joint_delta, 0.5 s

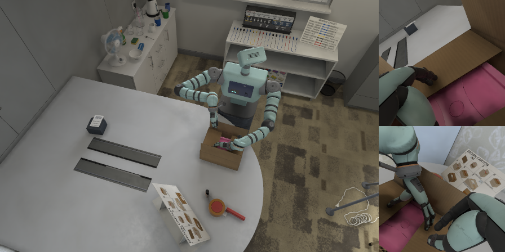R joints 73 57 -48 124 92 -96 113, 441 -78 1295, 3 34 -94, 100 4 4, 2, tips 12 28 105, 13 50 105, 5 37 63. L joints 73 22 -48 53 129 -98 -11, 519 2 1167, -25 -2 -97, -10 100 0, 81, tips 13 22 97, 18 -100 97, 3 -101 98. Torso joints 435. Base. Camera 1455 110 2758, -53 -21 -82, -34 94 -2

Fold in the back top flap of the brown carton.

R609429426630519393647500t500500501i500500500m500500500 L498499500498498502497500t500499501i500500500m500501501 B500500500
